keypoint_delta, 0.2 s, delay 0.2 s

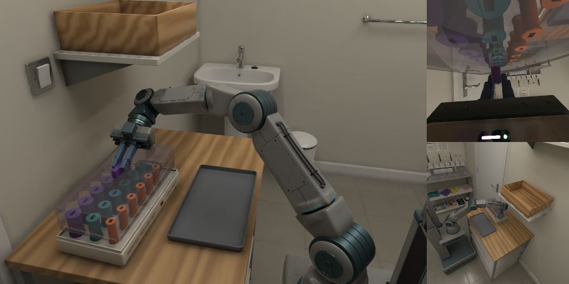R -244 465 748, -24 47 -85, 96 0 -27, 14. Base. Camera 1450, 0 46 89, 100 -1 0

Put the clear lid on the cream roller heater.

R501511500505500499493500502
